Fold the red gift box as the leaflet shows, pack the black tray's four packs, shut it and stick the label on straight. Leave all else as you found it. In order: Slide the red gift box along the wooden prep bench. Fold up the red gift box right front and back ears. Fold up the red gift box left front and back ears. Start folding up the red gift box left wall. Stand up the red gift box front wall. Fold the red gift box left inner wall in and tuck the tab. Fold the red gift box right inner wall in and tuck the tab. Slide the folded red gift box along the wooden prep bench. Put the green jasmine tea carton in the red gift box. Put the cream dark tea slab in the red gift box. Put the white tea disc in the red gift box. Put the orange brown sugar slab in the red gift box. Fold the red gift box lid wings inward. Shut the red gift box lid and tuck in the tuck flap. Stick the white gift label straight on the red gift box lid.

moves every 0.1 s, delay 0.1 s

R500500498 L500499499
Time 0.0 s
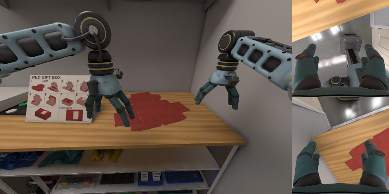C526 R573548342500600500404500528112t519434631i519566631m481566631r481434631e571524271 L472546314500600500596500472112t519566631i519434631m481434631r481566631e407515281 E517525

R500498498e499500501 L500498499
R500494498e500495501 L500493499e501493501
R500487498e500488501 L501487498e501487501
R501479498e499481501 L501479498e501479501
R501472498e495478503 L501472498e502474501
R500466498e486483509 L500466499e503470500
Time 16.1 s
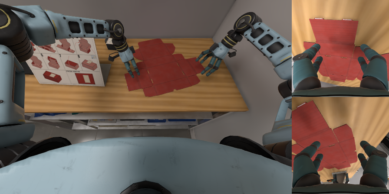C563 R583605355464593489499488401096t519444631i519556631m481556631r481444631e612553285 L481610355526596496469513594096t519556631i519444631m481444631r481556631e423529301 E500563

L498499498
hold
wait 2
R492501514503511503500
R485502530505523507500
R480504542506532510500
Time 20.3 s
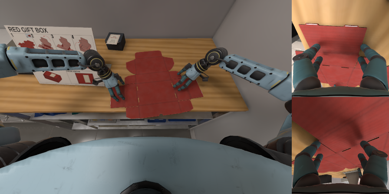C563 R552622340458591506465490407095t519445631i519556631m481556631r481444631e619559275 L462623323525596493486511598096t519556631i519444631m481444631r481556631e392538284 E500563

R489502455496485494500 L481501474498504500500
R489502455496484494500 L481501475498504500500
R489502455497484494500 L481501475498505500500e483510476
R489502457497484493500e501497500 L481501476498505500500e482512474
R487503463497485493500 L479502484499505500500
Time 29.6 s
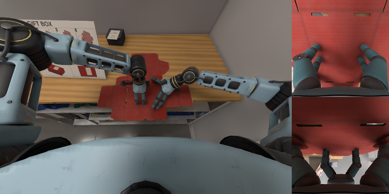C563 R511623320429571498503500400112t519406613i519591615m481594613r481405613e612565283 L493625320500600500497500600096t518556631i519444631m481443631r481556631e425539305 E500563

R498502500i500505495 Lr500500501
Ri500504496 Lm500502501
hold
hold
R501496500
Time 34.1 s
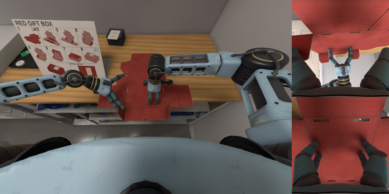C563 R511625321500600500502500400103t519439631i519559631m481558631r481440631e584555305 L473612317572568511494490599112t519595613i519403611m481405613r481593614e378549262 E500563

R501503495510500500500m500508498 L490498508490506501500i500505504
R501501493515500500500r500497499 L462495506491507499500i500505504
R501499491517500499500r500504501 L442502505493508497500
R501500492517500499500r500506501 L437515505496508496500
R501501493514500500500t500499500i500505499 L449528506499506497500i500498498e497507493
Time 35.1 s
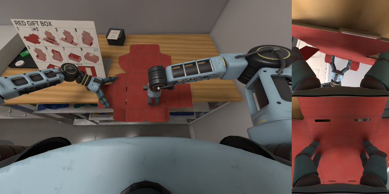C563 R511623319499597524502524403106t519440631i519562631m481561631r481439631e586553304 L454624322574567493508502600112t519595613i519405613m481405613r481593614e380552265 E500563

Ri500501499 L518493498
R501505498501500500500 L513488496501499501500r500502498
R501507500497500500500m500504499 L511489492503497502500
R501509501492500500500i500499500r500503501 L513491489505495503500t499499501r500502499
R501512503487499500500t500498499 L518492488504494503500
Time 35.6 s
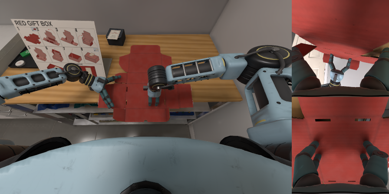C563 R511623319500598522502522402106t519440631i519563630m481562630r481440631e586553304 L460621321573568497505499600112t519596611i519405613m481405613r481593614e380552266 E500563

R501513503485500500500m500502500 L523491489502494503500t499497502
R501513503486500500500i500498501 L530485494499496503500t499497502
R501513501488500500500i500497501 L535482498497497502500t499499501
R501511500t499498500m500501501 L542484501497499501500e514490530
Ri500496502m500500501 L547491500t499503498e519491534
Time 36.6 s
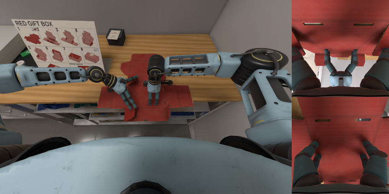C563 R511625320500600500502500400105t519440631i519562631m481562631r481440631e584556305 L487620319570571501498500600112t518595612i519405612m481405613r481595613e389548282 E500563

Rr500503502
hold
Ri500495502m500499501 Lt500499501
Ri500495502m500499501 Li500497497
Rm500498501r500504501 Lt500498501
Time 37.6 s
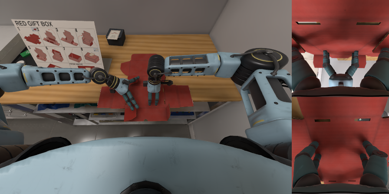C563 R511625320500600500502500400105t518440631i519561631m481561631r481440631e584556305 L489621319570571502498500600112t518594613i519404612m481405613r481595613e391548284 E500563

Rr500504501 L477482500
L474487499t500501499i500501501
Ri500493502m500497501 L473492500i500499500
Rm500496501 L473497500
Ri500492502r500505501 L474501500
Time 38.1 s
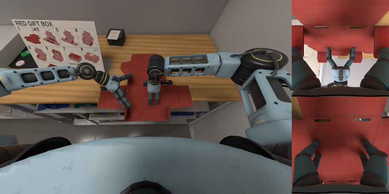C563 R511625321500600500502500400105t518439631i519561631m481561631r481439631e584556305 L478614319571571502498500600112t519593614i519405612m481405613r481595613e384547275 E500563

L480503500
L488503500
Rm500496501
Ri500492502
Rt501500500
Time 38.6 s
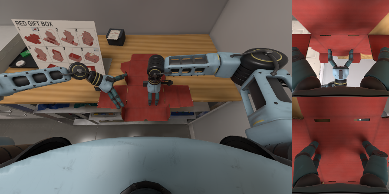C563 R511625320500600500502500400105t518439631i519561631m481561631r481439631e584556305 L472614319571571502498500600112t519593614i519405613m481405613r481595613e381548269 E500563

Rm500495502
Rt501501500r500506502
Rt500501500i500491502
L501500502
hold
L501501502
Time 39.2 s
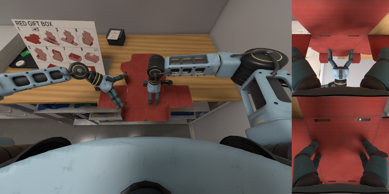C563 R511625320500600500502500400105t519439631i519561631m481561631r481439631e584556305 L471614319571571502498500600112t519593614i519405613m481405613r481595613e381548269 E500563

Rm500494502r500506502
hold
Rt500501501i500490503
hold
Rr500507502 L498498500t500492506i500508506m500508506r500492506
Rt500502501m500494502 L488489500t500487509i500514509m500514509r500486509
L476480500t500487508
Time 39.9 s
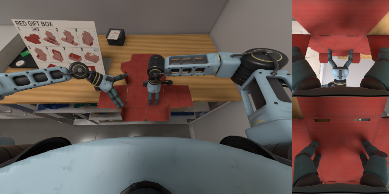C563 R511625320500600500502500400105t519439631i519561631m481561631r481439631e584556305 L471615319571571502498500600112t519592615i519407614m481407614r481593614e381548269 E500563

Rm500493502 L465478500502498500500t500489507i500510506m500512507r500490506
L459483499504497501500t500491505i500510506m500511507r500490506
Ri500489502 L456492499507495502500t500487508i500511507m500511508r500490507
L455500498509494503500t500487506i500514508m500512507r500486508
L454505498510493503500t500488504i500513506m500513505r500487506
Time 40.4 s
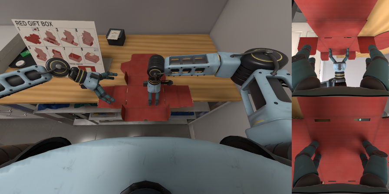C563 R511625321500600500502500400105t519439631i519561631m481561631r481439631e584556305 L458608319570571507495495600112t519573627i519424625m481425626r481576626e376548256 E500563

Ri500489503m500492502 L454508498511492504500t500489501i500512503m500514502r500486503
L454509498512492504500t500495500i500510501m500511501r500489501
Rt500503500 L454510498512492504500t500495500i500506500m500506500r500495500e501508454
Rr500508502 L455513498512492503500t500498500i500505500m500503500r500496500
L460519498511493502500t500493501i500508502m500509502r500492502
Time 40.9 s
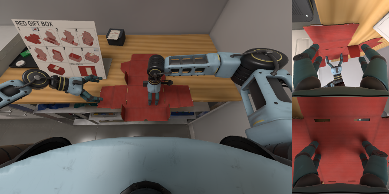C563 R511625321500600500502500400104t519440631i519560631m481560631r481439631e584556305 L436611318564572528483477596100t519557631i519442631m481443631r481558631e374551236 E500563

L470529498509496501500t500499500i500502500m500502500r500498500
L481535499507498500500m500499500
L495532500
L507523500
L520512500501500500500t500501500
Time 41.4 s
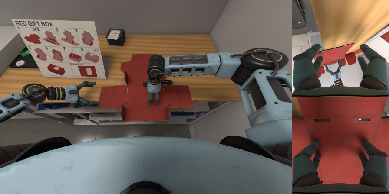C563 R511625321500600500502500400104t519440631i519560631m481560631r481439631e584556305 L426622318562568539479466592095t519555631i519444631m481445631r481556631e375553229 E500563

Rt499502502 L527502501500500500500
L523492502498500500500
L516478503496500500500
L514459505491501499500m500498499
L521447506486503499500
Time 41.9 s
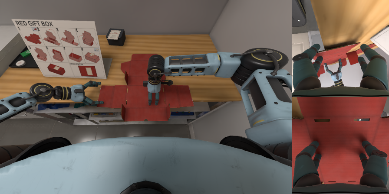C563 R511625321501600500502500400104t519440632i519560631m481560631r481440631e585556305 L433620318563569537480469593097t519556631i519444631m481444631r481556631e375552232 E500563

Rt499502500r500508502 L531444507482506500500
L540447508480508502500
L549453507481510504500
L556459506483510506500
L562466504489509509500i500502501
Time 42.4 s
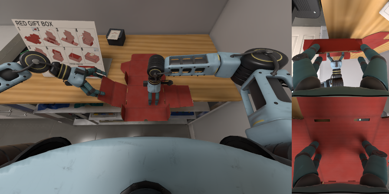C563 R511625321500600500502500400104t518440631i519560631m481560631r481440631e584556305 L447598320563576512490493599098t519556631i519443631m481443631r481556631e375549245 E500563

L566473502494507511500e522476564
Rt500502500e500501500 L570482501498504511500
L572492501499502511500i500502501
L572504501500500509500
L566511501500500507500i500502500
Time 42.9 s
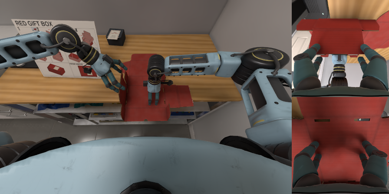C563 R511625321500600500502500400104t518440631i519560631m481560631r481440631e584555305 L475590321551586500498501600096t519556631i519444632m481443631r481556631e384539273 E500563

Rt500501501 L546511500
Ri500489502
hold
R501510500r500507502 Li500499500
hold
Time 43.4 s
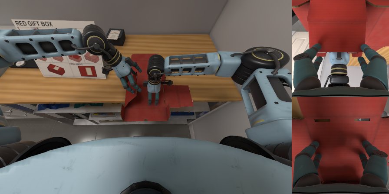C563 R511625320500600500502500400104t518440631i519560631m481560631r481440631e584555305 L489593321547588500498501600095t519557631i519446631m481443631r481556631e396535287 E500563

hold
L495489499500500505500i500499500
L486472495500500513500
Rm500494502r500506502 L488467488500500523500t499499500
Rt501500500 L500476478500500531500t499498500i500499499
L509497469501500532500t500499500
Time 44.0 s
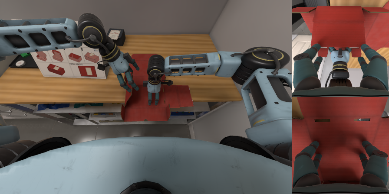C563 R511625320500600500502500400103t518441631i519560631m481560631r481441631e584555305 L487588320540592501498500600097t519557631i519444631m481443631r481556631e397530287 E500563

L511518463503500527500
L506534460505499519500e535482513
L499543460507500511500
L496547461508500505500
Rt500500501 L494550462509500502500i500500501
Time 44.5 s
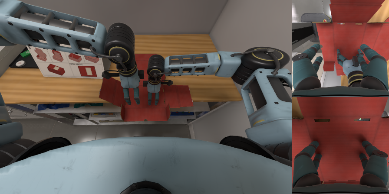C563 R510625320499600500502500400104t519440631i519560631m481560631r481440631e584555305 L488593305502600506498494600096t519556631i519444631m481443631r481556631e413519294 E500563

Ri500490503 L495552465510500501500
Rr500506502 L497554470513500501500
L499554478511500500500
L501552487e535523518
Ri500493502m500495501r500504501 L501542496
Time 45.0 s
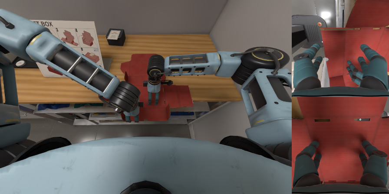C563 R511625321500600500502500400104t519440632i519560631m481560631r481440632e584555305 L486616292499598522498478598096t519556631i519443631m481443631r481556631e425523300 E500563

Rt500504501i500491502m500492502r500508502 L500528503
Rt500508502i500486503m500486503r500513503 L499515508
Ri500485503m500485503r500514503 L499506512
L500498512
Ri500486502m500486502r500513502 L500493508
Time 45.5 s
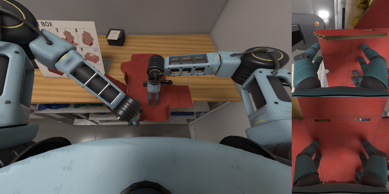C563 R510625321500600501502501400103t519441632i519560631m481560631r481441632e584555305 L486627292500597524498476597096t519556631i519443631m481443631r481556631e430529304 E500563

Rt500507501r500512502 L501484506i500501500m500501501
L500476507i500503500
Ri500488503m500488503r500511502 L500469513499500500500i500504500m500504501
Rt500505501i500491503m500491503r500508502 L500467521496500500500i500506501e479479486
Rt500504501i500493502m500493502r500506501 L499470529492500500500i500507501m500507502
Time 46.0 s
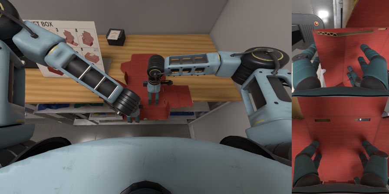C563 R510625321500600501502501400103t519441631i519560631m481560631r481441631e584555305 L486621295500597523498477597100t519556631i519439630m481440630r481556631e426525302 E500563

Rt500502501i500494502m500495502r500504501 L497476537488500500500i500508502m500508502
Ri500496501m500496501 L494486539485500500500i500509502m500509502
Rt500501500m500497501r500503501 L491497538484500500500i500510502m500510502
Ri500497501m500498501r500502501 L490510529482500500500i500510502m500510502
L488522518481501500500i500510502m500510502
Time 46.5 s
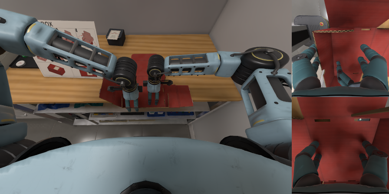C563 R510625321500600500502501400104t519441631i519561631m481560631r481440631e583555306 L485612307500600507497493600099t519556631i519441630m481441630r481556631e417523298 E500563

Ri500497501m500498501 L490531509482501499500m500508502
Rt500500501i500497501m500498501 L492537504484501499500
R501504502r500501501 L495532502488500499500
R501495506r500501500 Li500505502m500505502
R501491509t500501500m500499500
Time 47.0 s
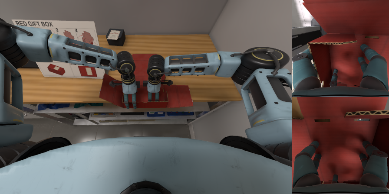C563 R510625321500600500502501400104t519440631i519561631m481560631r481440631e584555306 L482620311501598483498517598095t519556631i519445630m481445631r481556631e416534301 E500563

R501491508t500503500i500494501m500494501r500506501
Rt500499500i500501500m500501500r500499500
L497512504501501500500m500510504
Rt500498499 Li500510504m500511504
Lt500501500i500511504m500512504
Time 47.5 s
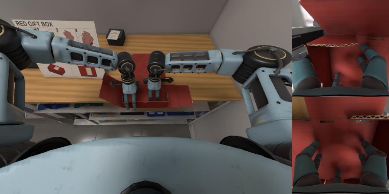C563 R511623323500600500502500400102t519441632i519559632m481558632r481441632e583554306 L481622311501598478498522598098t519556631i519441630m481440630r481556631e416535302 E500563

Lm500514504
Li500513504
R498501503 Li500514504m500515504
R497502505 Li500514504m500515504
Li500515504m500515504
R498502505 Lt500501500m500515504
Li500515504m500515504
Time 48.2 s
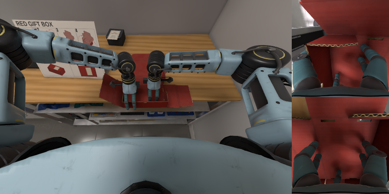C563 R510623324500600500502500400104t519440631i519560632m481560631r481440632e583554306 L481622311501598478498522598098t519556631i519442630m481442630r481556631e416535302 E500563

Lm500515504
Li500515504m500515504
hold
R500496503496500501500t500492499i500508498m500509498r500492498 Lm500515504
R502481504487501505500t500491499i500509498r500491498 L498512505
R505466507478503510500 L498512505501500500500
R510458513475506517500 Li500514504
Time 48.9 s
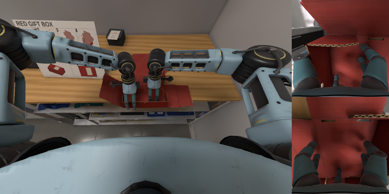C563 R510622324499600498502498400111t519436630i519563631m481564631r481437631e584554306 L481622311500598478498522598097t519557631i519444631m481444631r481557631e416535302 E500563

R515458519475509521500 Lt500499500m500514504
R521461524478512524500
R524465527480514526500
R525467529481515527500
R525471530481516527500
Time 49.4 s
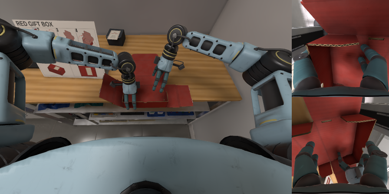C563 R516605329472591468497466406112t519431630i519569630m481568630r481431630e593555302 L482622311500598478498522598097t519556631i519444631m481444631r481557631e416535302 E500563

R525476532482517526500 Lr500499500
R525484534482518525500
R525497537483520524500
R522513537485519521500
R513532527490514514500
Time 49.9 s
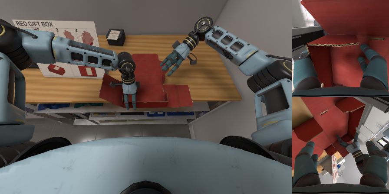C563 R526593342431559459494438422112t519431630i519569630m481568630r481431630e599560297 L481622311501598478498522598096t519556631i519444631m481444631r481556631e416535302 E500563

R503544515
R494545505
R490538500
R488524495
R489513491500500500500
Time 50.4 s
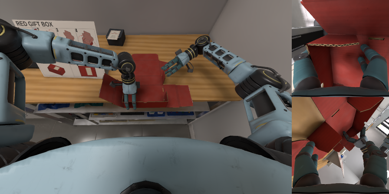C563 R528607348419546463493431428112t519431630i519569630m481568630r481431630e595569297 L481622310500598478498522598096t519556631i519444631m481444631r481556631e416535302 E500563

R492506488 Lm500514503
R494501486 Li500515503
R496494485 Lm500514503
R497487482
R498483476501499500500t500503501 Li500513503
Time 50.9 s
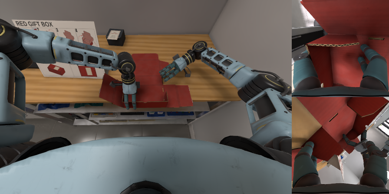C563 R525609342419547464492431428112t518429629i519569630m481568630r481428628e599570294 L481622310500597478498522597095t519556631i519445631m481445631r481556631e416535302 E500563

R498483470503499499500t500504501r500507503 Lm500512503
R498489463505499499500r500510505 Li500512503
R498496458508499499500r500511505
R498505456511499499500t500504502i500494502m500495502r500513506 Lm500512503
R498513456514499498500t500509504i500486505m500486505r500519508 Li500511503
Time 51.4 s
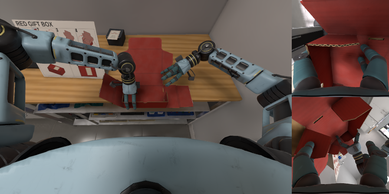C563 R525602331420551469492439421112t519430629i519569630m481568630r481422625e610566285 L482622310501598478498522598095t519556631i519445631m481445631r481556631e416535302 E500563

R498521462516500498500t500514505i500477506m500477506r500526509 Lm500511503
R498525471518500497500t500499500i500503499m500503499r500504502 Lt500499501
R498526482521500497500t500493497i500512496m500512496r500494498
R498524490524499497500t500491497r500488496 Li500510503
R499523496525499497500r500488496 Lm500510503
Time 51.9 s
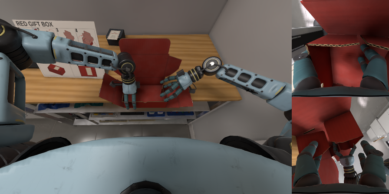C563 R525608317421560486490465407110t519435631i519561633m481561633r481439632e620563271 L481622311500598478498522598095t518556631i519445631m481445631r481556631e416535302 E500563

R499521500522500497500r500489496
R499516503514500498500r500490496 Li500510503
hold
Rr500495497 Li500509503
Rr500497498 Lm500510503
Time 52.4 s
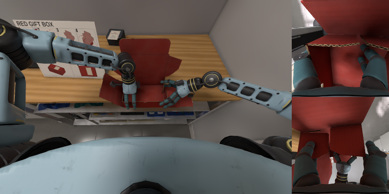C563 R525614315423563505490495401112t519431630i519569630m481569630r481428629e623562266 L481622311500598479498521598095t518556632i519445631m481445631r481556631e416536303 E500563

Rr500499499 Lt500500499
Rt499501500 Lm500509503
Rr500501500
L498512505504500500500
R499506504r500501501 L498514503511501500500
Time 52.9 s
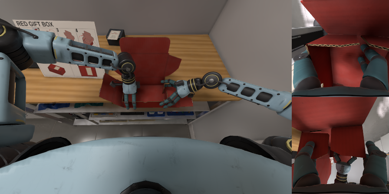C563 R525614315423564505490497401112t519431629i519569630m481569630r481427628e623562265 L481622311500598478498522598096t518556631i519444631m481444631r481556631e416536303 E500563

Rr500501501 L499507501516501500500
Rr500501501 L499488499514501500500m500509503r500501500
Rt498500500r500501501 L499469499i500508502e493472489
L499450500i500505501
R499506502496500500500t498499500 L495439500503500499500i500497499m500501500
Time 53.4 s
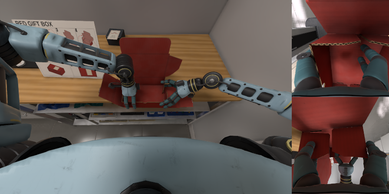C563 R525614315423564505490496401112t519432630i519569630m481570629r481430629e624561264 L481618310500600492499508600089t518556631i519451634m481451634r481556631e415530299 E500563

Rr500501500 L485441499503500496500i500493498m500498499
R500506502t498498499 L473449500504500492500i500492497m500495498
Rm500498500 L462459501504500487500m500493497
Rt498498499 L454469502503500483500i500497499m500494498
Ri500499500m500497501r500499500 L448480503501500480500
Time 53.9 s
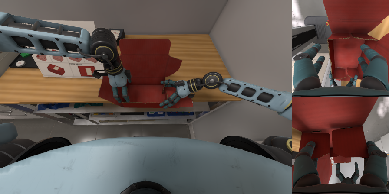C563 R525614314423564505490496401112t519432630i519570629m481571629r481432630e624561264 L474596310508600499499502600095t518556631i519445631m481448633r481556631e400522287 E500563

Rt498498499 L444489504500500478500
Rt498498499r500499500 L441496505500500477500
Rm500497501r500499500 L441502505500500476500
Rm500496502 L442510507500500474500
Rt498498500 L446519508500500471500
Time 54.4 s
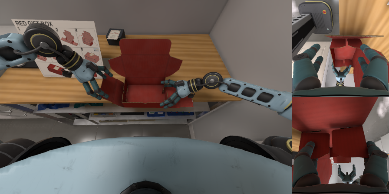C563 R525614314423564505490496401112t519431629i519569629m481570629r481431629e624561264 L455590311536593500499500600096t518556631i519444631m481445631r481556631e377539258 E500563

L453530510500500469500
L467539512500500469500
Rm500496502 L489545513500499473500
L510539513501499480500
Rt498499499 L526519511501499489500
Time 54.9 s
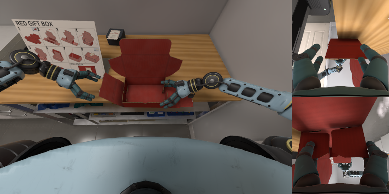C563 R525614314424564505490496401112t519430630i519569629m481570629r481430629e624561264 L437602315575567499500501600096t518556631i519444631m481445631r481556631e374549245 E500563

L537498507500499495500
L546485504
Rm500495502 L552484502
L555489501
L552497501501500501500m500499500
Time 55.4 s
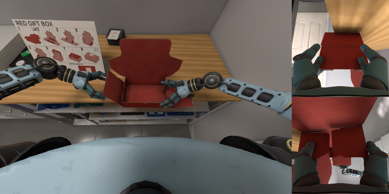C563 R525614314423564505490496401112t519431629i519569629m481570629r481431629e624561264 L449604318581559500499501600096t518556631i519444631m481445631r481556631e375548253 E500563

L541508500500500502500
L528515500500500504500
L517519500500500505500
L512517500500500506500
Rm500495502 L511511501500500507500m500501500
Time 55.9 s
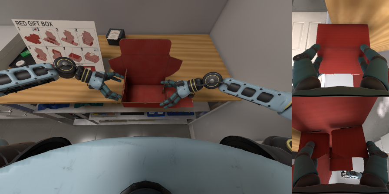C563 R525614314423564505490496401112t519431629i519569629m481570629r481431629e624561264 L467605318579562500500501600096t518556631i519444631m481443631r481557631e378546263 E500563

L511505501500499508500
Rt498500500 Lm500502500r500498501
Rr500501500
Lm500503501
Rm500494502 Lm500504501
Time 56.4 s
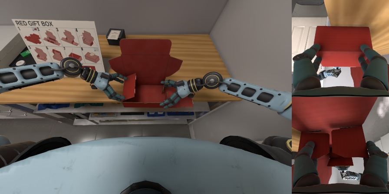C563 R526614314424564505490496401112t519431629i519569629m481569629r481431629e624561264 L470607318574568501499500600096t518556631i519444631m481442630r481557631e380544266 E500563

Lr500497501
hold
R499506503496502500500 L504503501500501507500m500505501
R497506503496505500500 L507505502500502519500e512485522
R497506503496506501500r500499500 L510507502500503532500r500496501e526473539
